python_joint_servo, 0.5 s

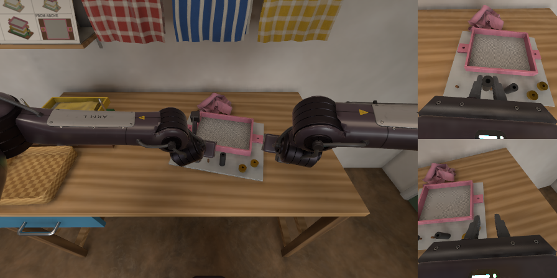R joints 111 50 -114 128 -75 -39 -2, 517 -218 158, 68 -16 -71, -23 -97 1, 32. L joints 94 28 -106 109 -55 -42 -31, 558 19 105, 69 -15 -71, -22 -98 0, 21. Torso joints 683. Base. Head 0 47. Camera 136 -2 593, 68 0 -73, 0 -100 0
right.servo_j([1.934, 0.872, -1.985, 2.225, -1.313, -0.680, -0.029])
right.gripper.move(0.032)
left.servo_j([1.634, 0.488, -1.842, 1.902, -0.955, -0.738, -0.534])
left.gripper.move(0.021)
torso.move(0.683)
base.move(0.000, 0.000, 0.000)
head.move(-0.001, 0.820)

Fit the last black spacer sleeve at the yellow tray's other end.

right.servo_j([1.980, 0.648, -2.068, 2.175, -1.305, -0.644, 0.151])
left.servo_j([1.741, 0.675, -1.789, 2.020, -1.003, -0.613, -0.597])
left.gripper.move(0.000)
